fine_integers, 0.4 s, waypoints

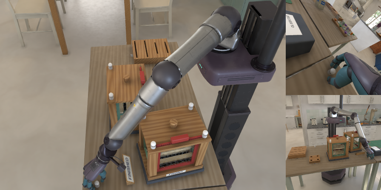R 622 348 843, -1 1 -100, 87 50 0, 34, tips 15 22 124, 24 71 126, 6 71 125, -10 40 66, -21 39 59. Base. Camera 478 871 1915, -7 -69 -72, -99 11 0
62214,34754,84267,-15707,-27112,-20,3387,1493,2233,12441,2406,7113,12561,631,7127,12519,-978,4030,6612,-2102,3867,5942,0,0,0

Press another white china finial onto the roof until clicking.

62224,34763,84144,-15727,-27159,-31,2347,1493,2833,12441,2406,6513,12561,631,6627,12519,-984,4041,6599,-2073,3864,5936,-10,-8,0
